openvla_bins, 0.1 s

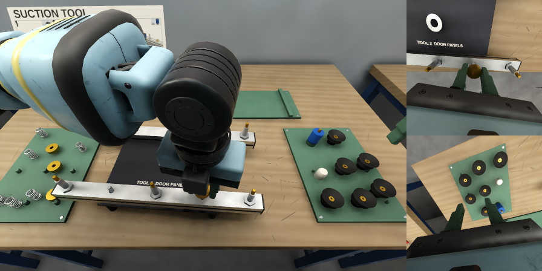R 381 4 344, 0 65 76, -100 -7 5, 46. L -2 94 336, 0 65 76, 98 17 -14, 29. Base. Head 0 50. Camera 1283, 0 -65 -76

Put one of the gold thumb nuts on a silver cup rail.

128 128 128 128 128 128 107 128 130 130 128 128 128 0 128 128 128 128 128
